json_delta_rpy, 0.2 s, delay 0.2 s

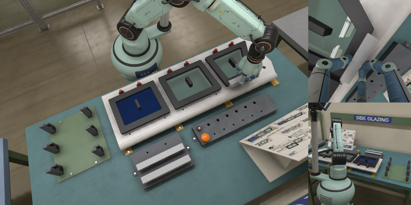R 439 347 91, -3 0 -100, 100 -2 -3, 18, tips 0 -26 146, 6 11 141, -6 11 140. Base. Camera 759 -175 866, -46 11 -88, 43 90 -11

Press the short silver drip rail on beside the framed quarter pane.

{"arm": {"position": {"x": 0.1, "y": 0.3, "z": -0.9}, "grip": 0.02, "thumb": {"thumb_x": 0.0, "thumb_y": -11.2, "thumb_z": 9.8}, "index": {"index_x": 6.0, "index_y": 7.4, "index_z": 8.0}, "middle": {"middle_x": -6.0, "middle_y": 6.9, "middle_z": 8.0}}}
